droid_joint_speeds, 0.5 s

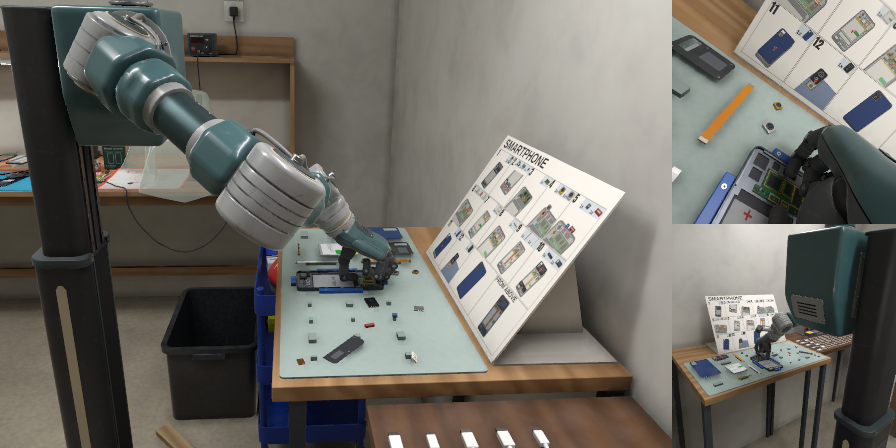R joints 59 43 -97 119 17 -72 94, 454 -51 855, 0 7 -100, 100 0 0, 17, tips 17 24 107, 17 69 108, 7 43 68, -10 42 59, -22 41 53. Torso joints 766. Base. Camera 308 -979 1306, 9 94 -33, 100 -8 2

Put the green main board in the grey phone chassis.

[0.05, 0.03, 0.04, 0.08, 0.09, -0.06, -0.03, 0.64, -0.005, -0.026, 0.010, -0.004, 0.028, 0.009, 0.000, 0.000, 0.008, 0.000, -0.002, 0.009, -0.001, -0.001, 0.004, 0.000, 0.000, 0.000, 0.000]
